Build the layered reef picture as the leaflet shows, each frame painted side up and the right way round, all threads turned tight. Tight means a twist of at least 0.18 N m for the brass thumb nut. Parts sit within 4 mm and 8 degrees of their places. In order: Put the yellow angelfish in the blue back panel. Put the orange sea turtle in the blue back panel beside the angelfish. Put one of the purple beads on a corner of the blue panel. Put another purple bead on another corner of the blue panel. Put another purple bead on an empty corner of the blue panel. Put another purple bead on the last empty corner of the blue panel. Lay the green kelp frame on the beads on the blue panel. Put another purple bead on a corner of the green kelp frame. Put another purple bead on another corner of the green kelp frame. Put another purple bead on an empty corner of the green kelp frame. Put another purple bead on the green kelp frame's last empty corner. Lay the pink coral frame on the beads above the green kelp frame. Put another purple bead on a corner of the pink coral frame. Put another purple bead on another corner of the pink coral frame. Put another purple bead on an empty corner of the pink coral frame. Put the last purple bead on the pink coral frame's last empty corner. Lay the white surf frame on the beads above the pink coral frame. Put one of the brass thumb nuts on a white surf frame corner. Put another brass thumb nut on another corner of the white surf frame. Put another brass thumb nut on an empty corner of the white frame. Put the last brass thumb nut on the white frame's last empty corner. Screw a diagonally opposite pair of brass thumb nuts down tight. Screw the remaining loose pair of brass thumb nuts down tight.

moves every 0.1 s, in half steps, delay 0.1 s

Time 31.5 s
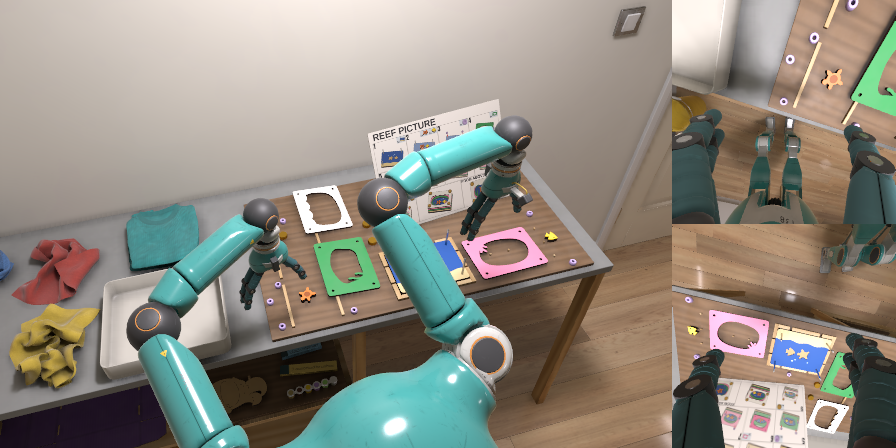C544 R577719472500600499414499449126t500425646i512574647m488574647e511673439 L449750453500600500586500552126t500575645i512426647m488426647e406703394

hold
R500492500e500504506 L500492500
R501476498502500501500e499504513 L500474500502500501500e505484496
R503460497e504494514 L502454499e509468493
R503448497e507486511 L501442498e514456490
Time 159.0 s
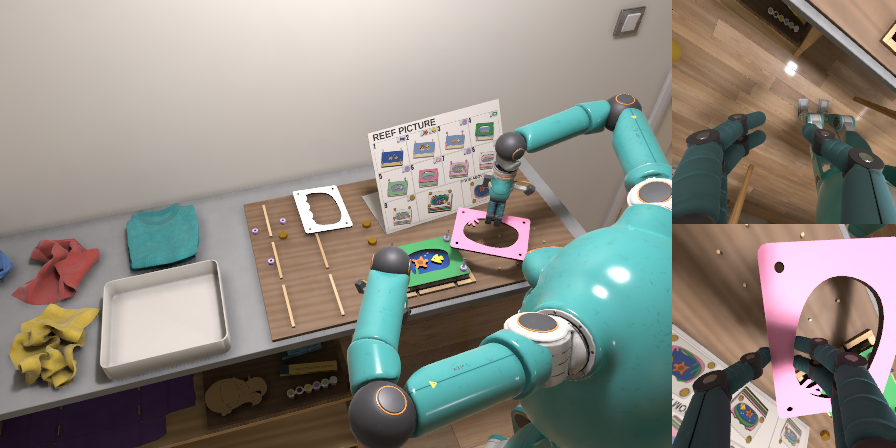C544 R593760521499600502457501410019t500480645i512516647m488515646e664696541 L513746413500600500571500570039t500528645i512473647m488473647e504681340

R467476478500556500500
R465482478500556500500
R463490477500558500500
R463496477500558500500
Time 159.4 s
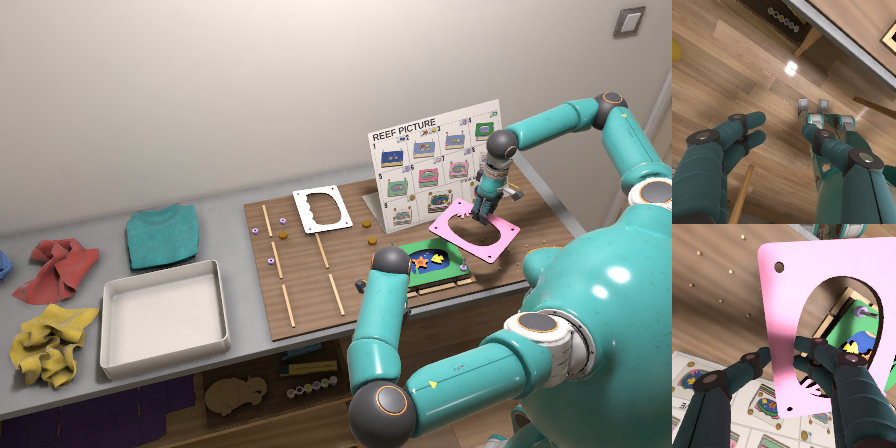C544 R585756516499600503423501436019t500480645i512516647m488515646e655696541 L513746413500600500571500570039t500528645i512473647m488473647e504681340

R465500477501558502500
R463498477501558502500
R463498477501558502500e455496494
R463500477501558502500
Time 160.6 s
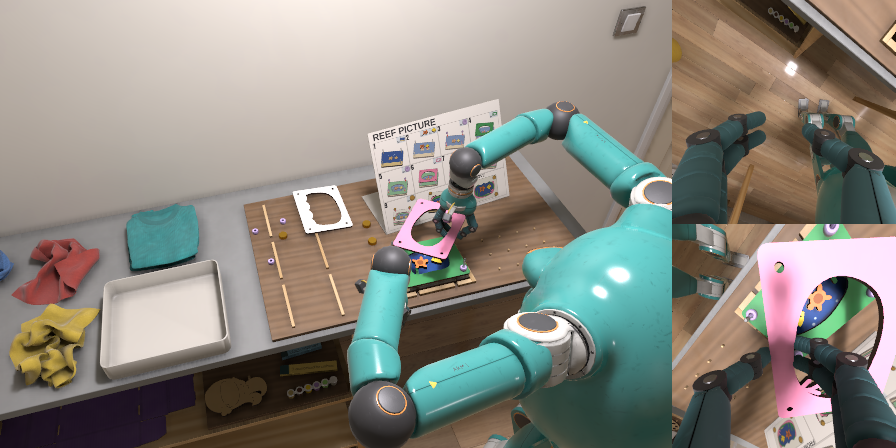C544 R560756501499600505418496557019t500480645i512516647m488515647e625698535 L513746413500600500571500570039t500528645i512473647m488473647e504681340

R457500472501558502500t500519493m500484493e452494476
R455502471501558502500
R450504468501558504500
R450510468501556504500
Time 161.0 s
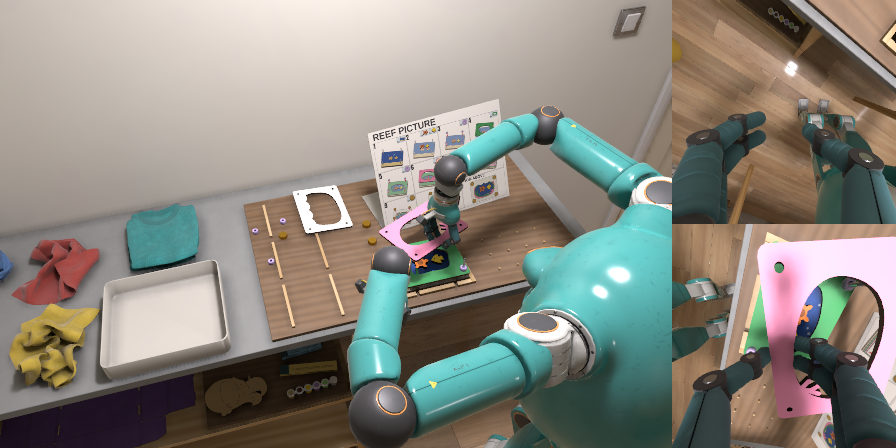C544 R550757494499600506450495586019t500479645i512516647m488515646e614698529 L513746413500600500571500570039t500528645i512473647m488473647e504681340

R456520475501548504500
R468528480501538504500
R482520488501522502500
hold
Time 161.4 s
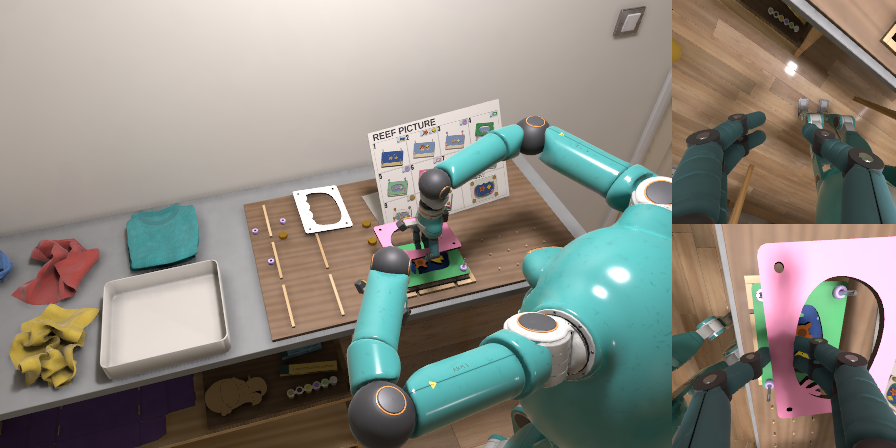C544 R542761490499600506476494597019t500479645i512516647m488515646e607701524 L513746413500600500571500570039t500528645i512473647m488473647e504681340

hold
hold
hold
R518502489502502501500
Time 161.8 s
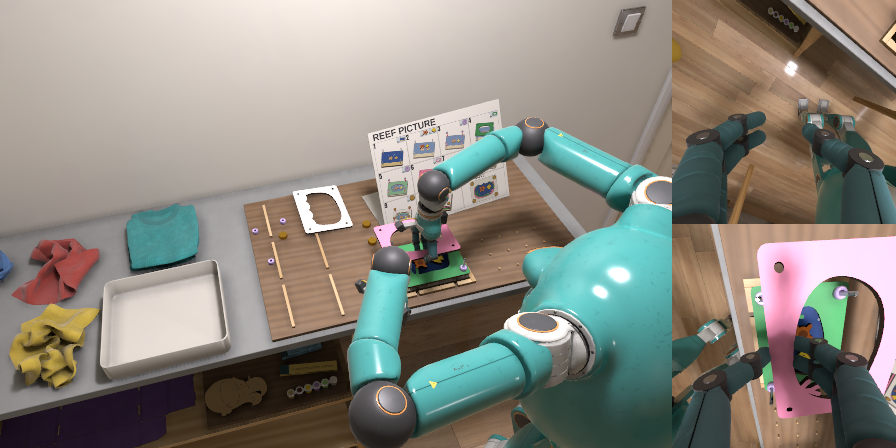C544 R542761490499600506476494597019t500479645i512516647m488515646e607701524 L513746413500600500571500570039t500528645i512473647m488473647e504681340

R534508480504502501500
R534512480504502499500
R526514482
R517516487
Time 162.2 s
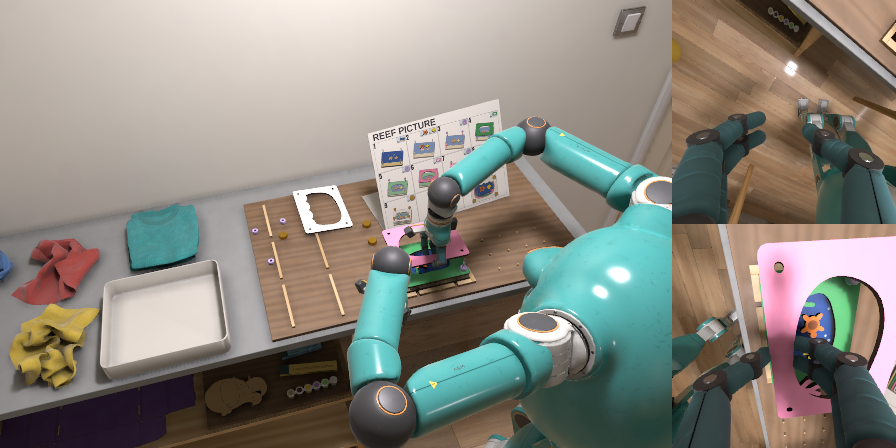C544 R549763486498600508478491597019t500479645i512516647m488515646e609702526 L513746413500600500571500570039t500528645i512473647m488473647e504681340

R511518493
R504518499
R502518499
R500520500
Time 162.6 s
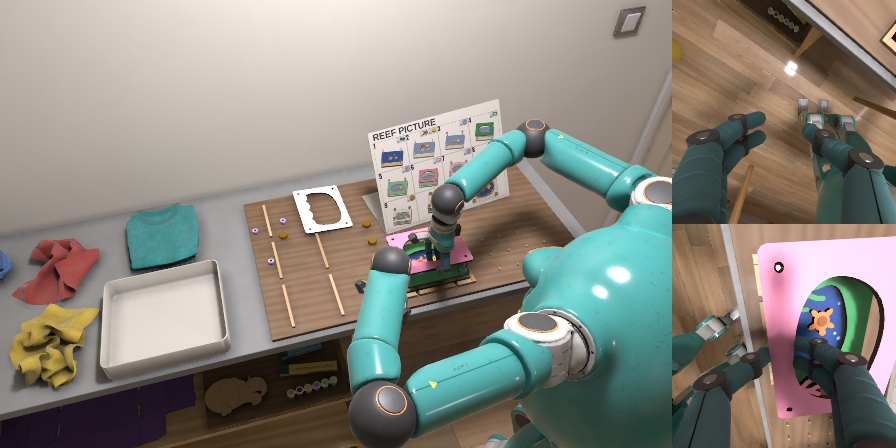C544 R550767485499600508478492597019t500479645i512516647m488515646e609704526 L513746413500600500571500570039t500528645i512473647m488473647e504681340

R499524498
R500524500e498506499
R500524500502500501500
R500520500
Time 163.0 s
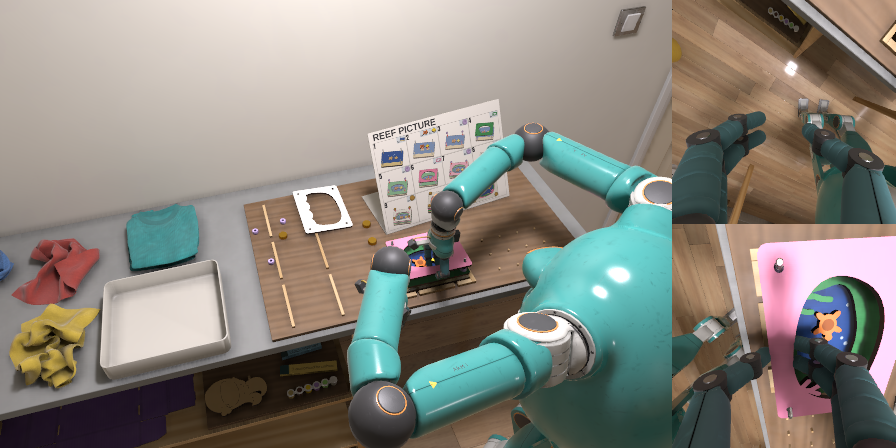C544 R550773485498600509478491597019t500479645i512516647m488515646e609706525 L513746413500600500571500570039t500528645i512473647m488473647e504681340

R502516499
hold
R500502500
hold
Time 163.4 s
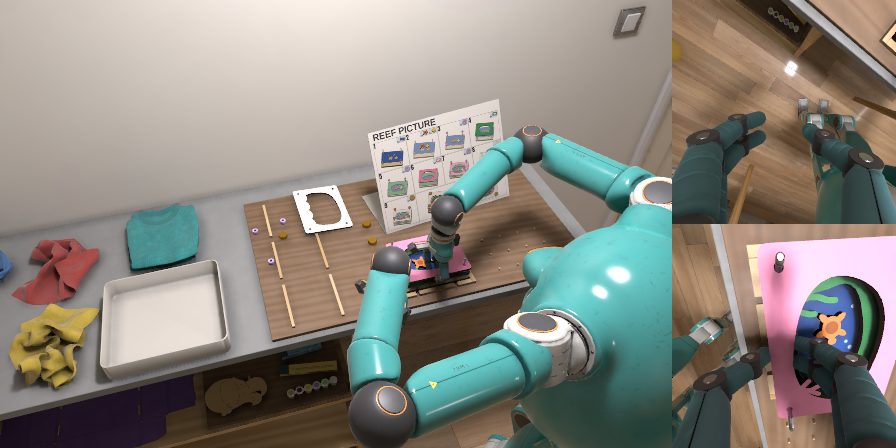C544 R550775485498600509478491597019t500479645i512516647m488515646e609707525 L513746413500600500571500570039t500528645i512473647m488473647e504681340

hold
R500500500t500515495i500487495m500488495
Rt500505499i500496499m500496499
R500502500t500499500i500501500m500501500
Rt500498500i500502500m500502500
Rt500497500i500503500m500503500
R500498500t500496500i500504500m500504500
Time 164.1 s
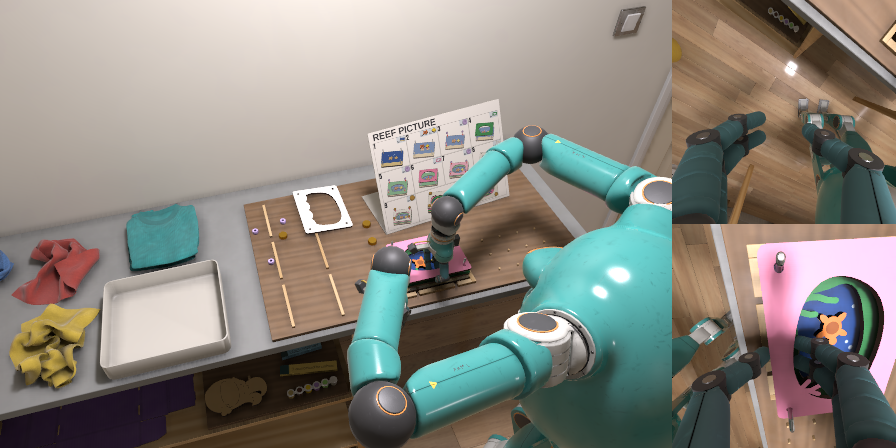C544 R550775485498600509478491597024t500477646i512518647m488517647e609707525 L513746413500600500571500570039t500528645i512473647m488473647e504681340

R500486500t500493500i500509500m500510500
R498470501t500496500
R498452501
R500440500
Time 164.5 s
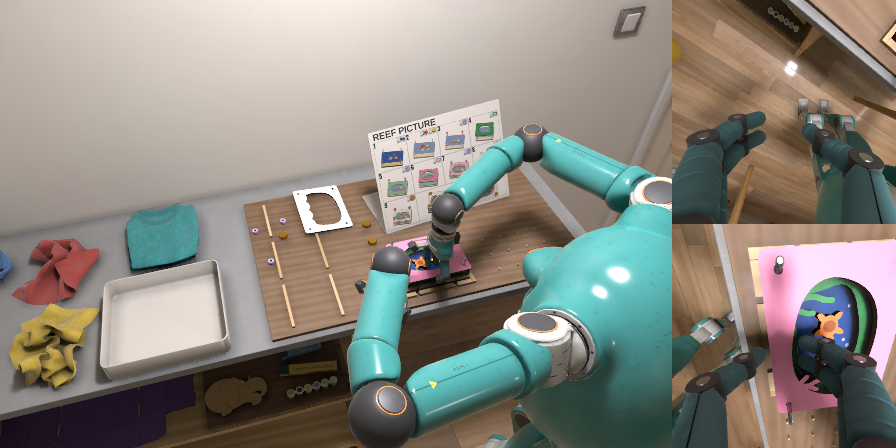C544 R550771485498600509478490597038t500471646i512526647m488526647e609704526 L513746413500600500571500570039t500528645i512473647m488473647e504681340

R500432500
R500432500
R501456502
hold
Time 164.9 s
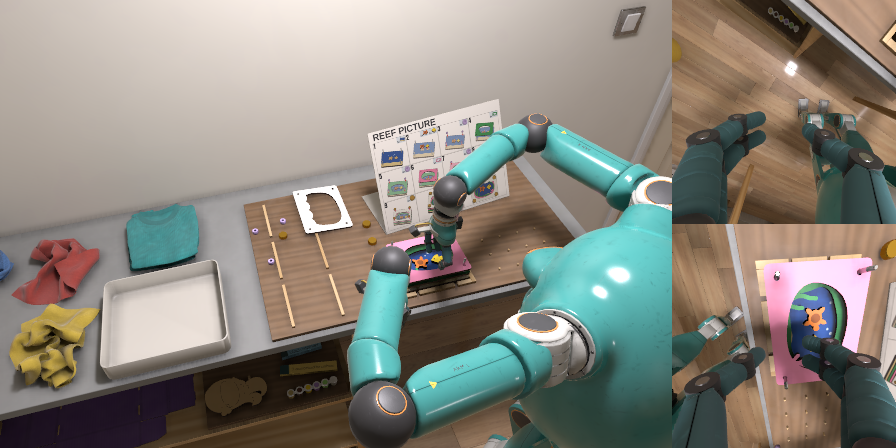C544 R550757485498600509478490597039t500471646i512527647m488527647e609697526 L513746413500600500571500570039t500528645i512473647m488473647e504681340

hold
hold
hold
B501502496
B502506488
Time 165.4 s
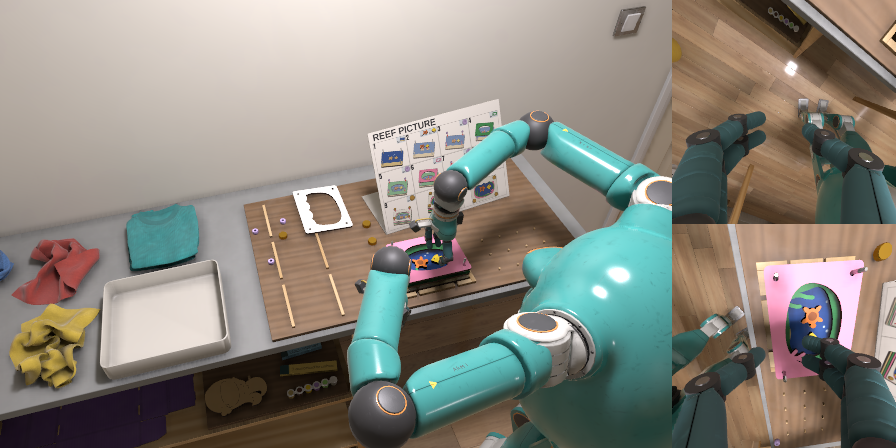C544 R550756485498600509478491597039t500471646i512527647m488527647e609697526 L513746413500600500571500570039t500528645i512473647m488473647e503681340

B503511479
B504516472
B505521464
B507525457
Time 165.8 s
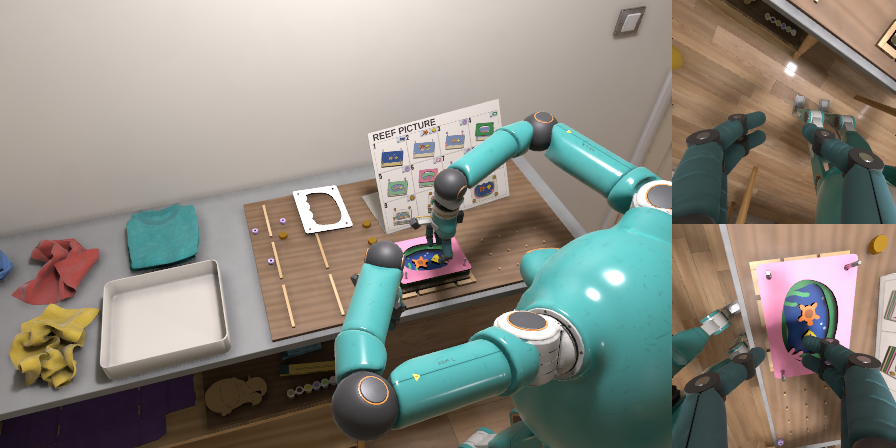C544 R551756487499600509485491598039t500471646i512527647m488527647e613697523 L508746418500600500576500565039t500528645i512473647m488473647e492681347

B508528450
B509530445
B510533440
B511535437
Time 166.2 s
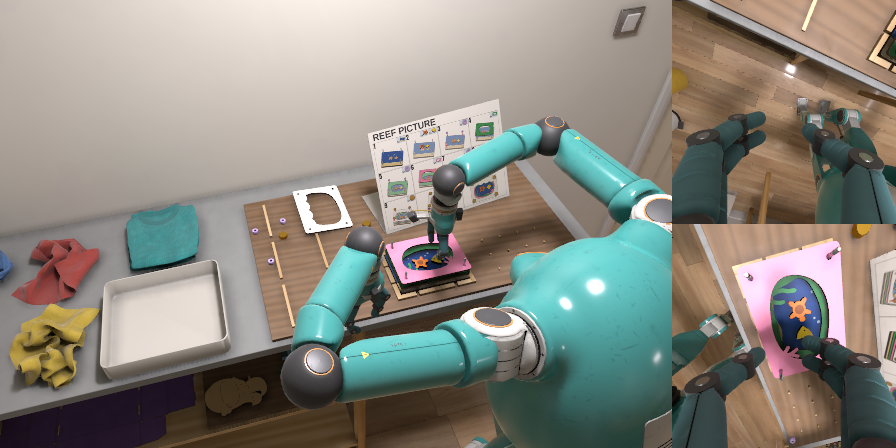C544 R551756492500600509500491600039t500471646i512527647m488527647e619697517 L499746430500600500585500552039t500528645i512473647m488473647e471681363

B511536435
B511536434
R500500500 B511536434
B511536435
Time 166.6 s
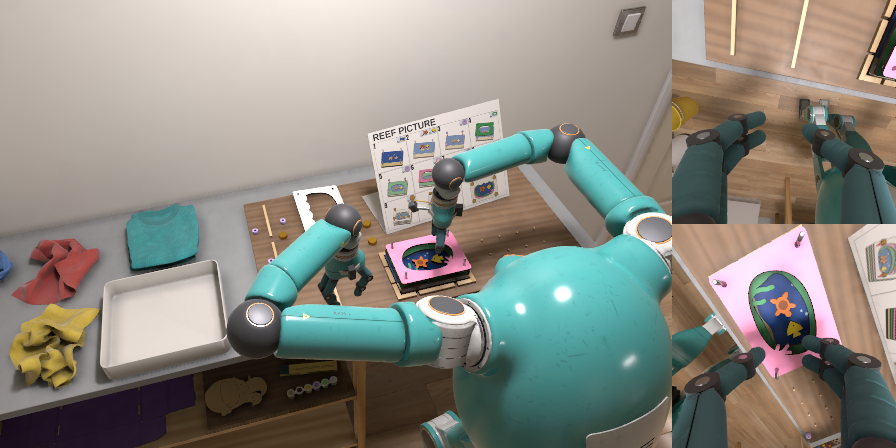C544 R553756497502600509520491598039t500471646i512527647m488527647e625697509 L490746447500600500594500534039t500528645i512473647m488473647e449681387

B511535437
B510533440
B509531444
B508528449
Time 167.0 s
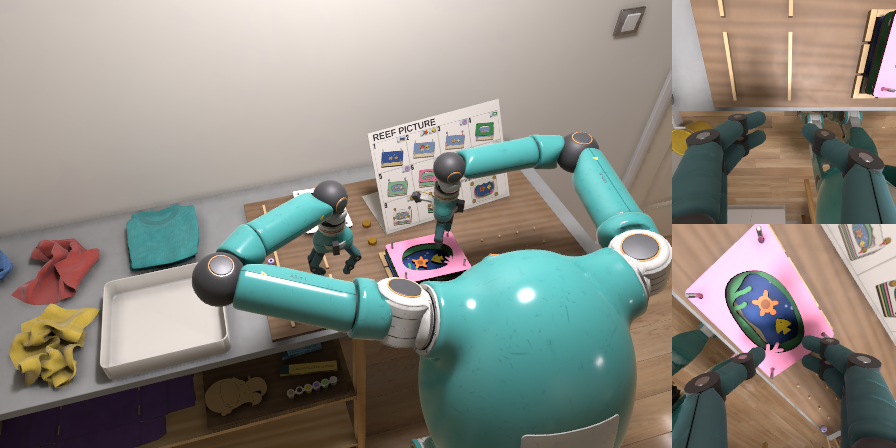C544 R556756502504600509538491592039t500471646i512527647m488527647e629697500 L484747465500600500599500516039t500528645i512473647m488473647e433681413

B507525455
B506521462
B505517469
B503513477
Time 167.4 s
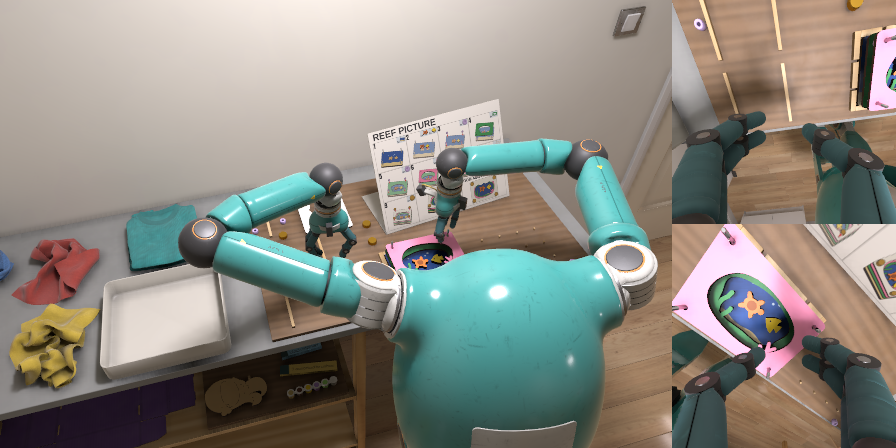C544 R559756505505600508549491586039t500471646i512527647m488527647e630697494 L482747477500600500600500503039t500528645i512473647m488473647e426681431

B502508486
B501503494
hold
hold
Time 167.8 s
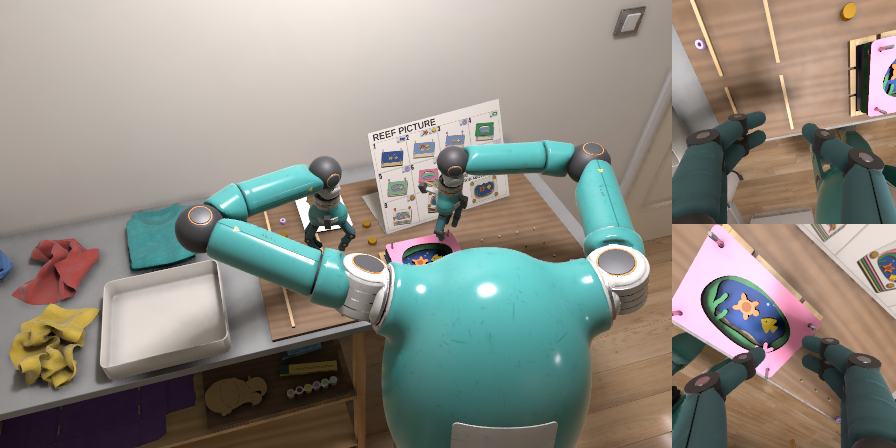C544 R560756506505600508553491584039t500471646i512527647m488527647e630697493 L482746481500600500600500499039t500528645i512473647m488473647e425681435

hold
hold
R516502500500498500500
R539506498500496500500
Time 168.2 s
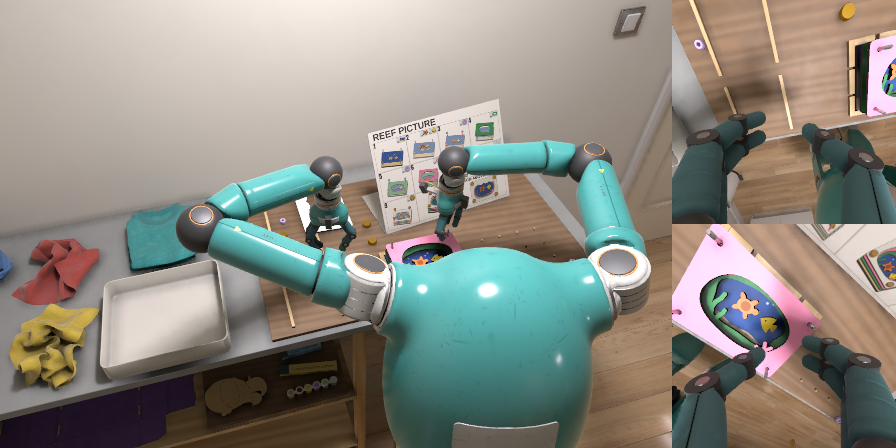C544 R560756505505600508552491585039t500471646i512527647m488527647e632697493 L483746481500600500600500499039t500528645i512473647m488473647e425681435

R565510495498494501500
R585514493498492501500
R598516494498488501500
R602516493498486501500
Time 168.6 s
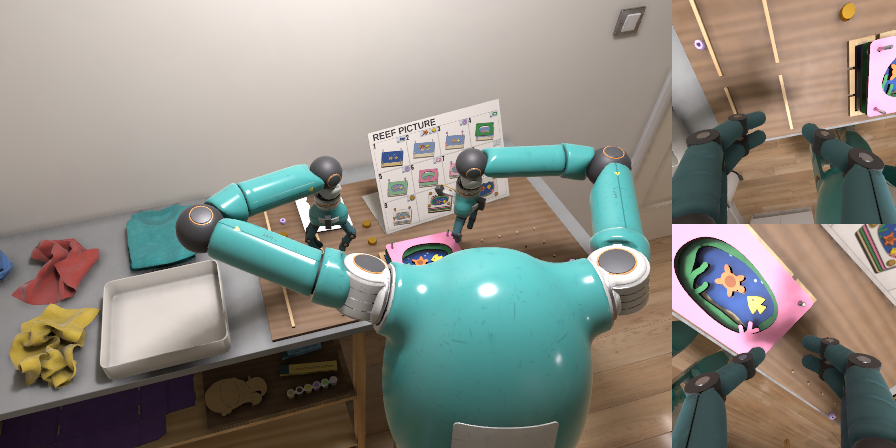C544 R576759504505600508548491587039t500471646i512527647m488527647e649699488 L483746481500600500600500499039t500528645i512473647m488473647e425681435

R602516493498486501500
R604516492498484501500e594494443
R604516492498484501500e590490436
R604516492498484501500e583490432
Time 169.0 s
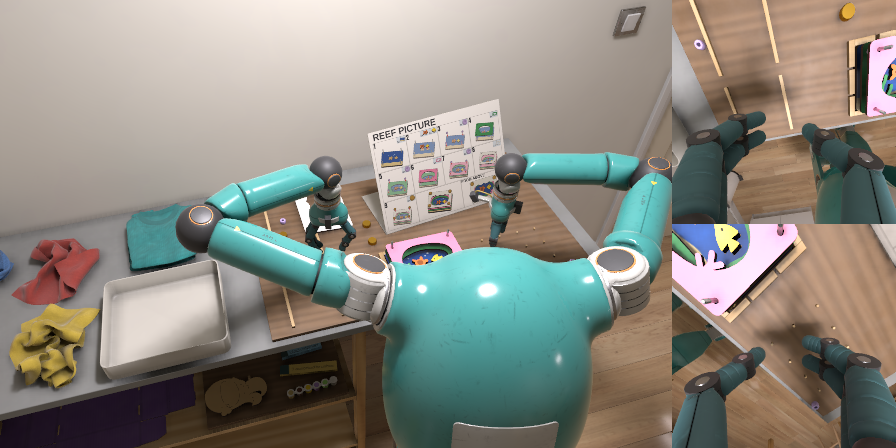C544 R598762503503600507537492592039t500471646i512527647m488527647e669699476 L483746481500600500600500499039t500528645i512473647m488473647e425681435

R604518494498484501500
R602518493498484501500
R604516492499484502500
R602516493499486502500
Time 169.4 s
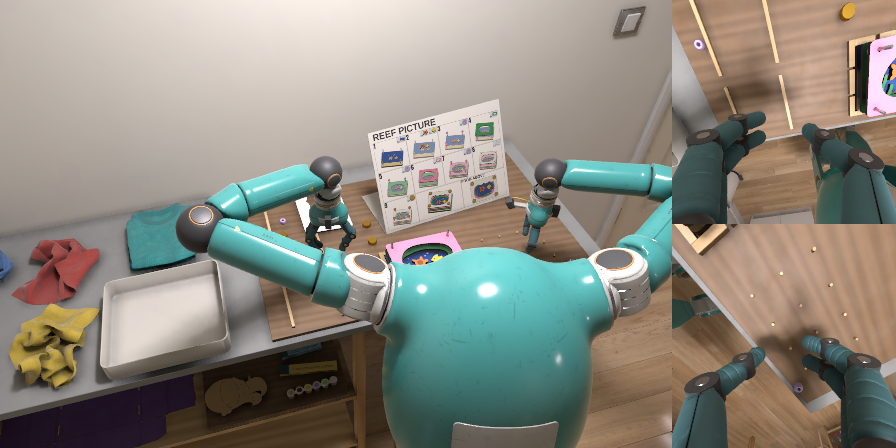C544 R621766501502600506526494596039t500471646i512527647m488527647e685696459 L483746481500600500600500499039t500528645i512473647m488473647e425681435

R604520494498488501500
R598524494500488500500
R579534495500490500500
R555538495500494500500
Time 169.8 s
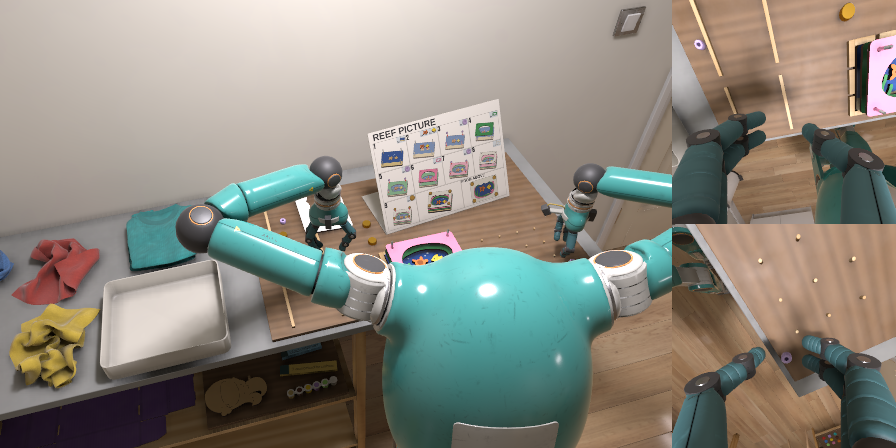C544 R642771499501600506516494598039t500471646i512527647m488527647e693694444 L483746481500600500600500499039t500528645i512473647m488473647e425681435

R529526498500496500500
hold
R500500500
hold
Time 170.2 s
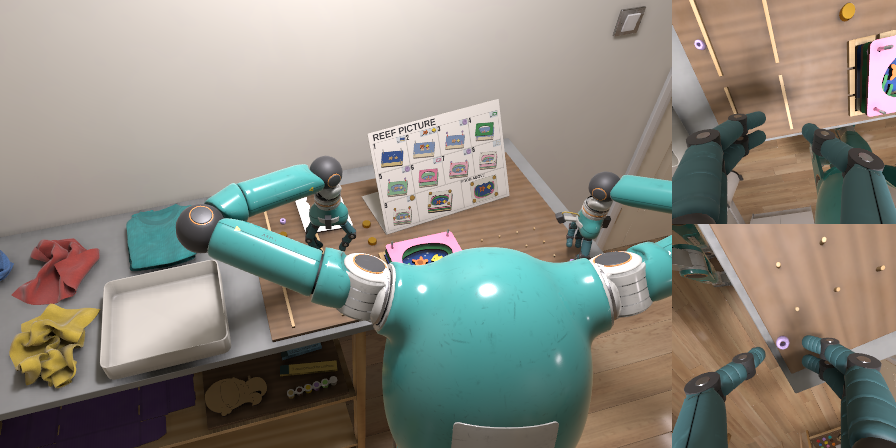C544 R648775499500600505514495599039t500471646i512527647m488527647e694694442 L483746481500600500600500499039t500528645i512473647m488473647e425681435

R500504500t500505500i500495500m500496500
R502518499t500506500i500494500m500495500
R503532497t500506500i500494500m500495500
R503536495t500506500i500494500m500495500e498508507
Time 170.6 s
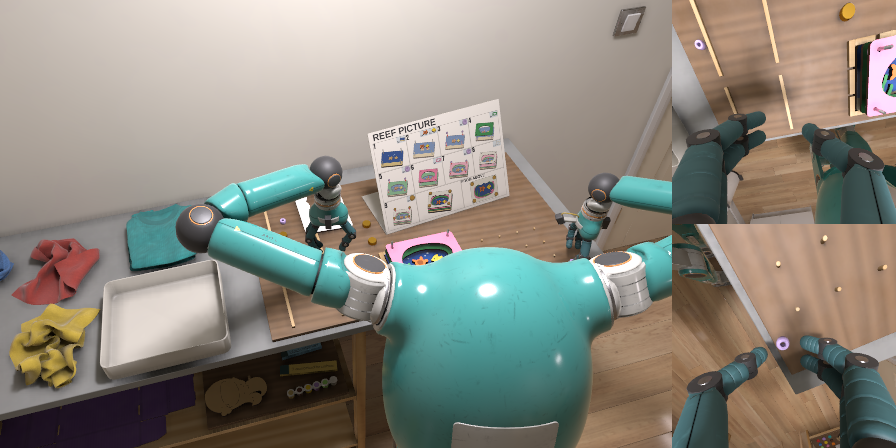C544 R648778498501600505514495599031t500476646i512523647m488524647e694696443 L483746481500600500600500499039t500528645i512473647m488473647e425681435

R501534498t500506500i500494500m500495500
R499522498t500506500i500494500m500495500
R499512498t500506500i500494500m500495500
R500506500t500506500i500494500m500495500
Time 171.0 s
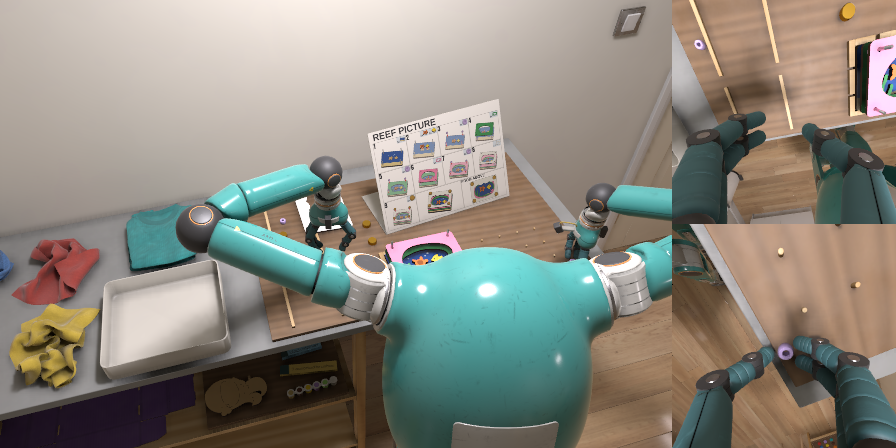C544 R648784498501600505514495599018t500483646i512516647m488518647e693697444 L483746481500600500600500499039t500528645i512473647m488473647e425681435

Rt500506500i500494500m500495500
Rt500506500i500494500m500495500
Rt500502499i500498499m500499500
Rt500506497i500495497m500497498
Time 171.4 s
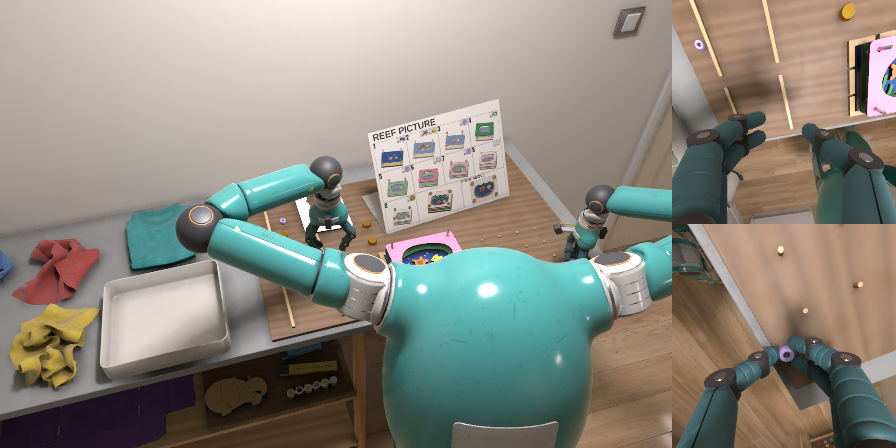C544 R648784498501600505514495599009t500487647i512512648m488514647e693697444 L483746481500600500600500499039t500528645i512473647m488473647e425681435

Rt500510495i500492496m500494497
Rt500512494i500491496m500492496
Rt500511495i500492497m500493497
R501496502t500511495m500493498
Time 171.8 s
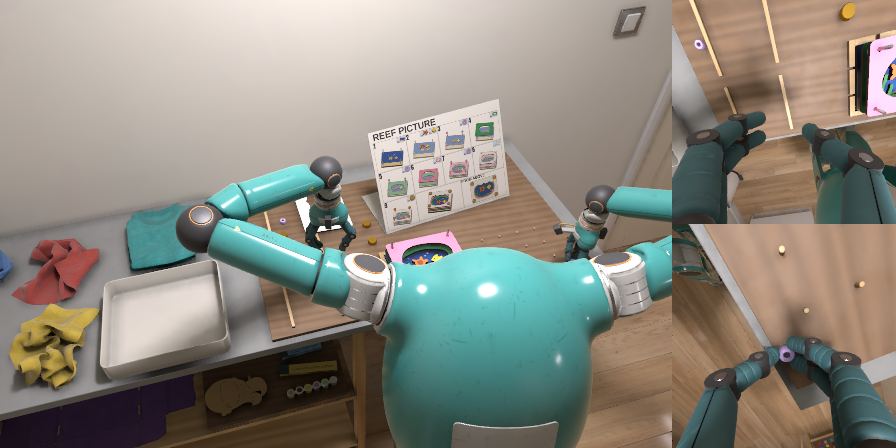C544 R648784498501600505514495599007t500488645i512511646m488513646e693697444 L483746481500600500600500499039t500528645i512473647m488473647e425681435

R501482502
R494464502m500494498
R472452495
R444446493
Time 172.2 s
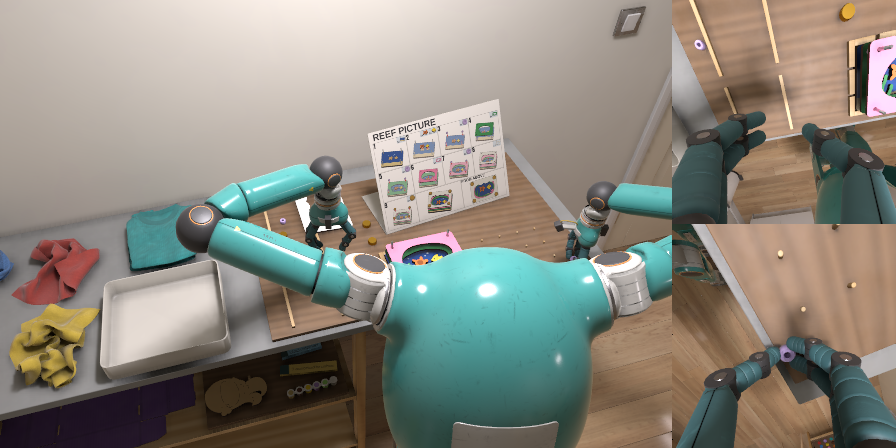C544 R647779498501600506514494599007t500488645i512511646m488513646e693695443 L483746481500600500600500499039t500528645i512473647m488473647e425681435

R421452491
R408464490498500499500
R404472489
R401474488e457508570
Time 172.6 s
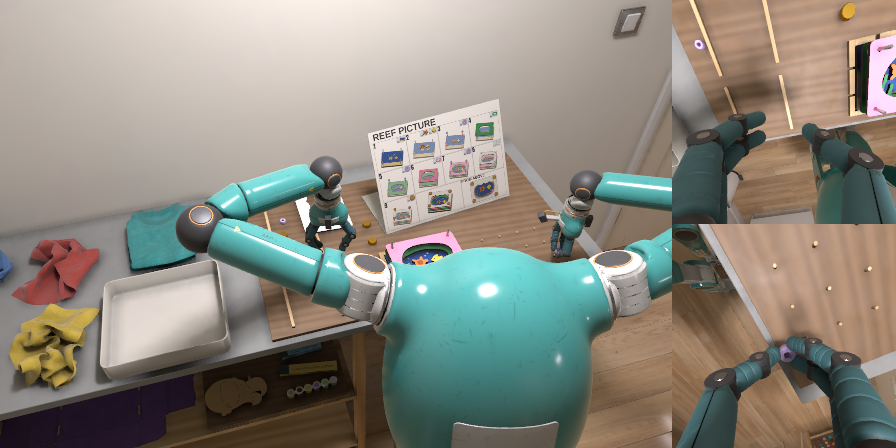C544 R630770496501600505514495599007t500488645i512511646m488513646e688696454 L483746481500600500600500499039t500528645i512473647m488473647e425681435

R401474488
R401474488
R401476488
R402474490
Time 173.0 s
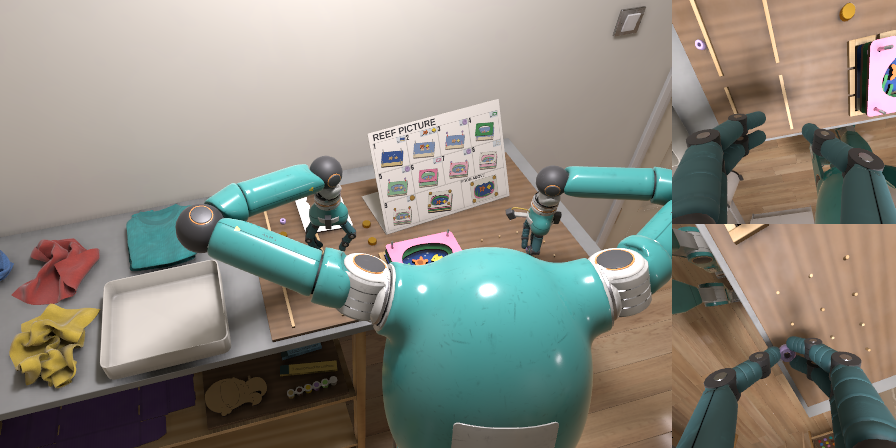C544 R608764493501600505514495599007t500488645i512511646m488513646e676698470 L483747481500600500600500499039t500528645i512473647m488473647e425681435

R402476490
R399476488
R401478488e408492558
R404482489
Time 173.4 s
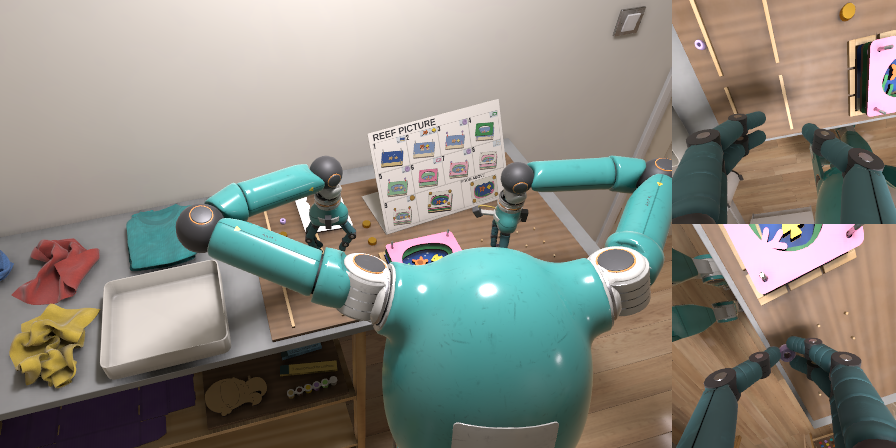C544 R586759491500600505515495599007t500488645i512511646m488513646e657698484 L483746481500600500600500499039t500528645i512473647m488473647e425681435

R421500491500500500500
R442514493
R470516496
hold
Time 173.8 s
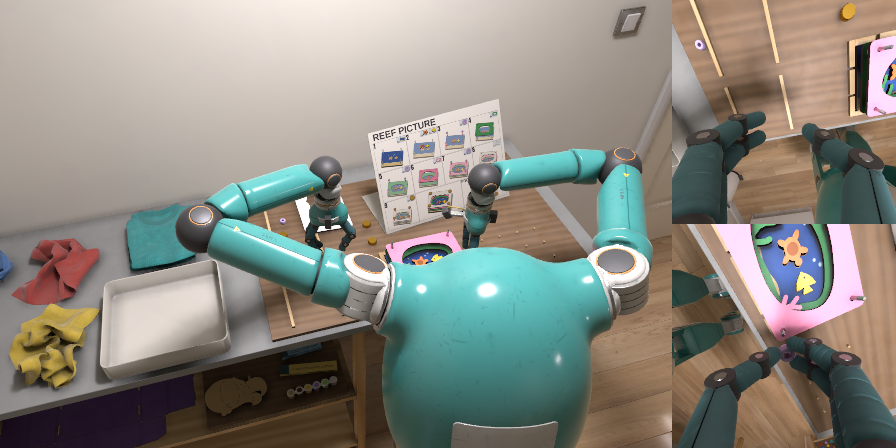C544 R571759489501600505515495599007t500488645i512511646m488513646e644700490 L483746481500600500600500499039t500528645i512473647m488473647e425681435

hold
hold
R500508500502498499500
R499518498504498501500
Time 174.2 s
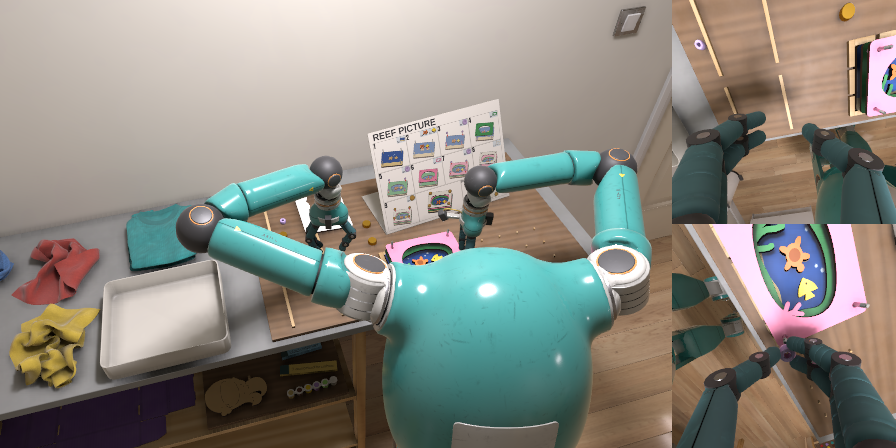C544 R570760489500600505514495599007t500488645i512511646m488513646e644700490 L483746481500600500600500499039t500528645i512473647m488473647e425681435

R501522498504500501500
R502520499
R500520500
R500520500
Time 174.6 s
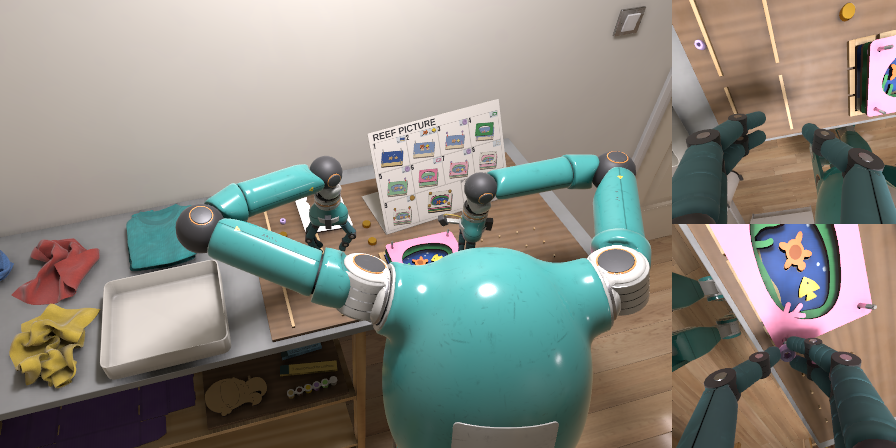C544 R570764489500600508514492599007t500488645i512511646m488513646e644703490 L483746481500600500600500499039t500528645i512473647m488473647e425681435

R500526500
R500532500
R500526500
R500516500
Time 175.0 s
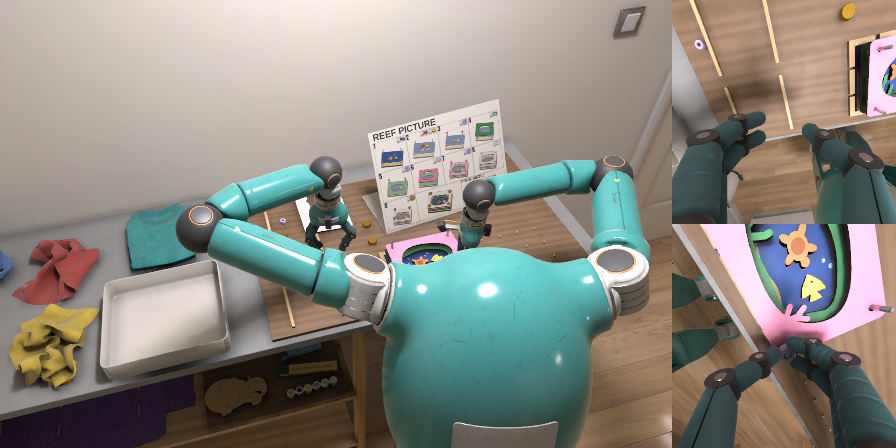C544 R570770489500600507514493599007t500488645i512511646m488513646e644706490 L483746481500600500600500499039t500528645i512473647m488473647e425681435

R500508500
hold
hold
R500502500t500505498i500496499m500496499 L489506511500498500500
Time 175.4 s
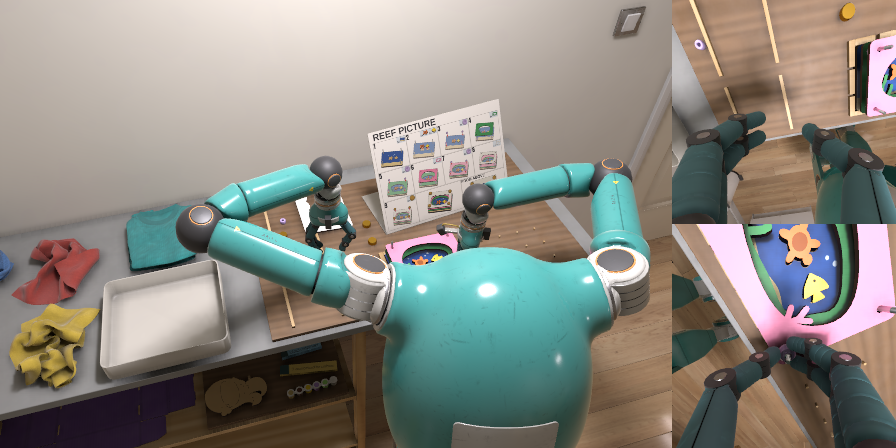C544 R570772489500600508514492599007t500488645i512511646m488513646e644707490 L483746481500600500600500499039t500528645i512473647m488473647e425681435

Rt500499500i500499500m500499500 L474512526500494500500
R500504500t500498500i500501500m500501500 L458518545500488500500
Rt500497500i500503500m500503500 L446522558498482501500
Rt500496500i500504499m500504499 L437526565499478502500
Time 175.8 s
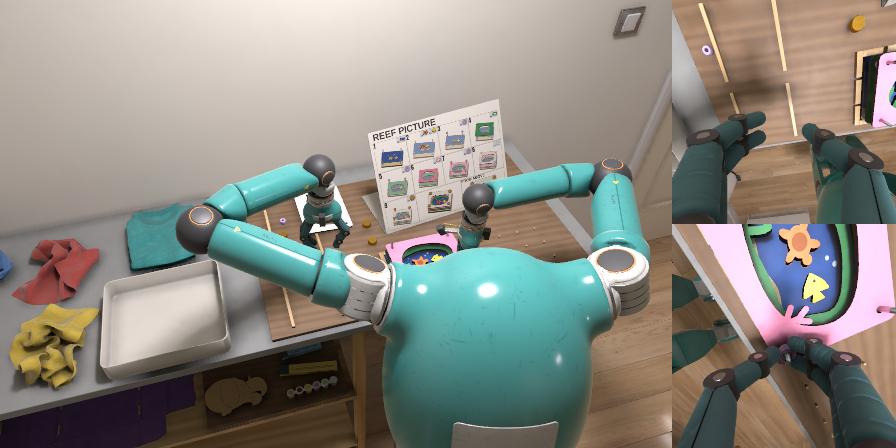C544 R570772489500600508514492599009t500487645i512512647m488515647e644707490 L476749488500600500600500506039t500528645i512473647m488473647e424683435

R502498499t500490501i500509500m500508500 L432530569501474502500
R502480499t500479501i500517500m500516500 L430530571501472502500
R504460499t500476500i500516500m500515500 L432530570501472502500
R522440496t500487500m500509500 L433528572501470502500
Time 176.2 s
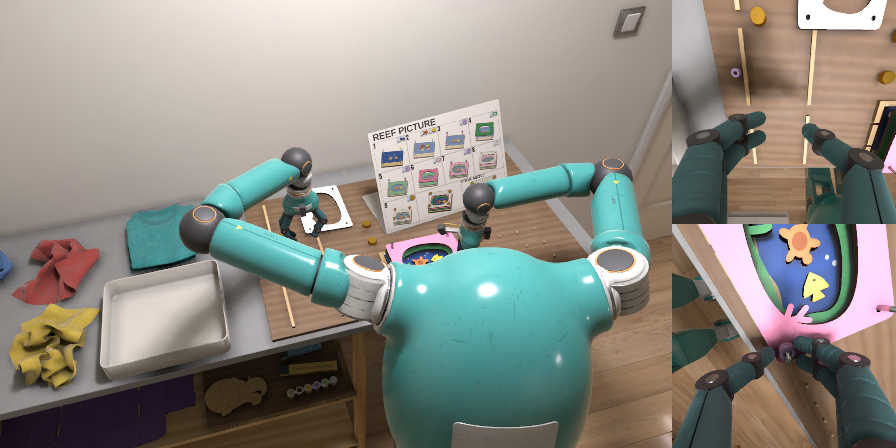C544 R571769489500600508514492599035t500473646i512524647m488526647e644705490 L461756503499600498597501525039t500528645i512473647m488473647e425688441

R546430494498500501500t500497500 L432530570501468502500
R575442488m500501500e575454465 L434528570499470504500
R597462484496500499500i500501500e595464447 L432528570499470504500
R605474482t500501500e602474435 L433530572501470504500
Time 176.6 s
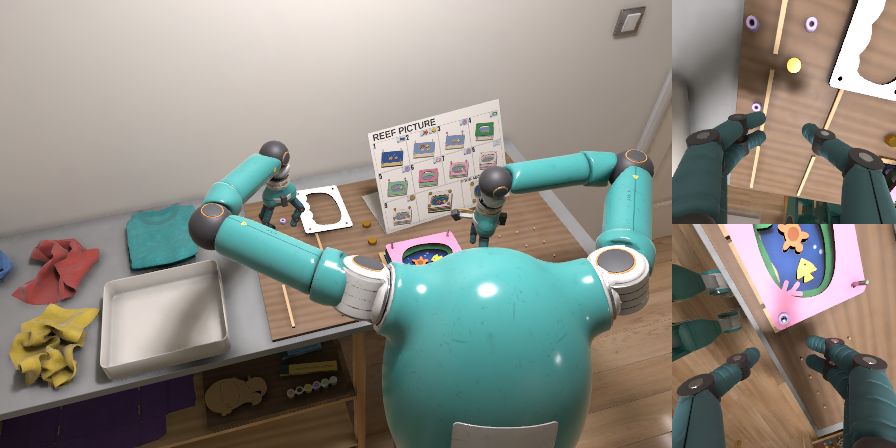C544 R583756487500600507514493599049t500466645i512532646m488532646e660696482 L446762518498600497588503547039t500528645i512473647m488473647e428694450

R605478484496500499500e601476423 L435530572503472503500
R607482481494500500500e598478411 L434534570501474504500
R607478483e588472399 L436534569501478504500
R607480483496500499500e581468388 L451542555501482502500
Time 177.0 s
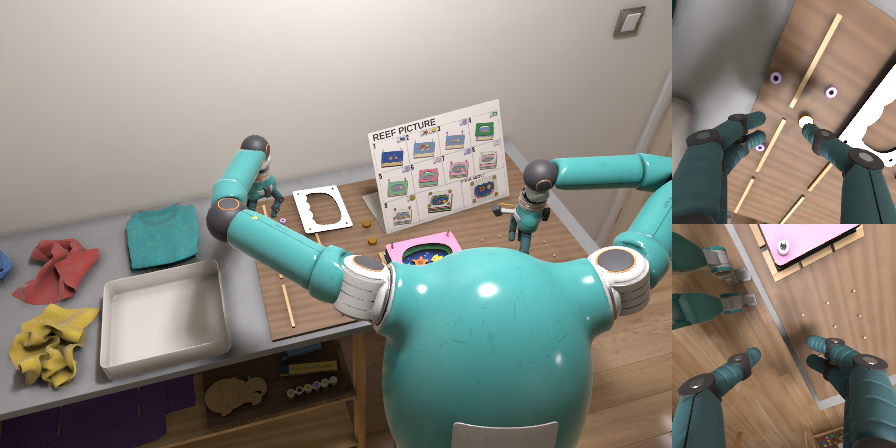C544 R606751483500600504514496599049t500466645i512532646m488532646e681690463 L431769533497600496577505564039t500528645i512473647m488473647e435702463

R607480483496500501500 L466542536502488501500
R605480482496500501500 L484528519503494503500
R600482481 L496510507
R583484485498502499500
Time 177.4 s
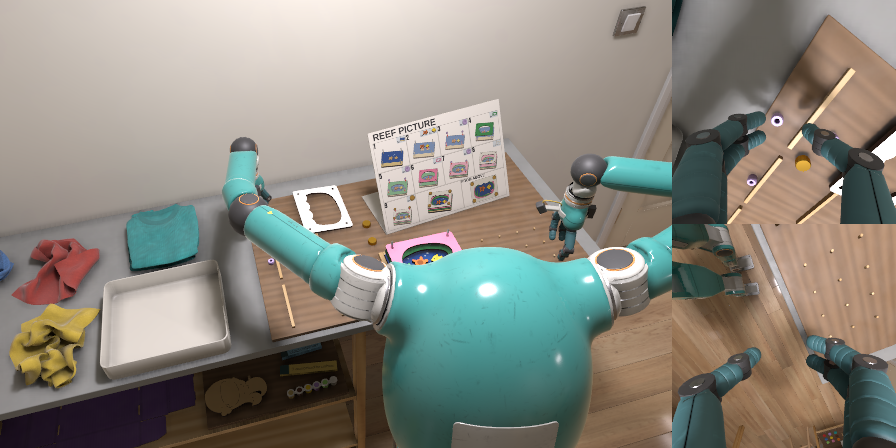C544 R630747478499600501514499599049t500466645i512532646m488532646e694683436 L425776539496600496571505570039t500528645i512473647m488473647e441707469

R560490492 L500500500500500500500
R531494498
R510498499 L500500500
hold
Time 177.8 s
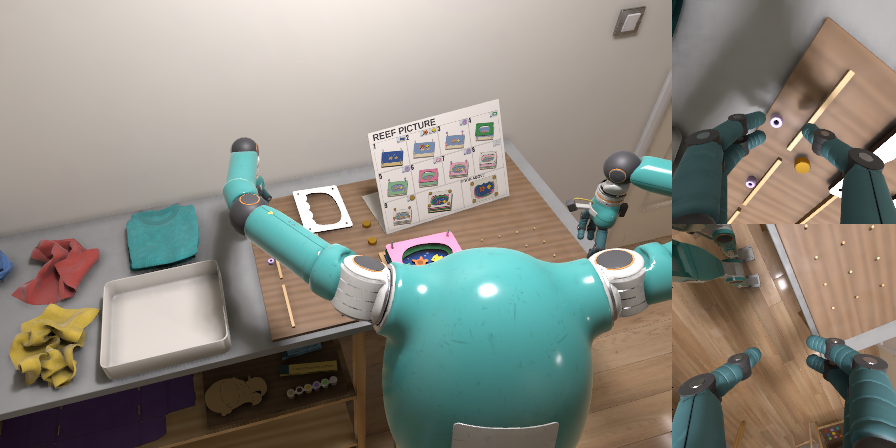C544 R640745476500600500514500599049t500466645i512532646m488532646e695680427 L425776539496600496571505570039t500528645i512473647m488473647e441707469

hold
L500516494t500496500i500505500m500505500
L498534486
L498542484t500496500i500505500m500505500
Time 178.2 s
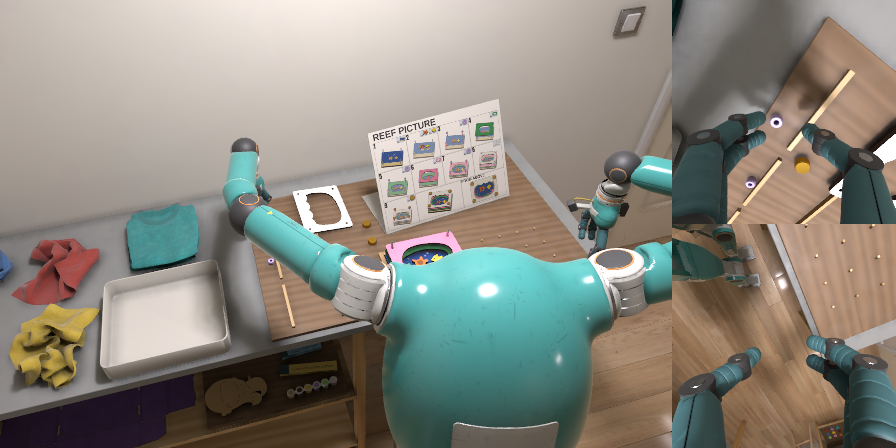C544 R641745476500600500515500599049t500466645i512532646m488532646e695680427 L425779538496600496571505570035t500526645i512475647m488475647e439708468

L499536488t500496500i500506500m500506500
L500526494t500496500i500505500m500505500
L499514498t500496500i500506500m500506500
Lt500496501i500506500m500506500
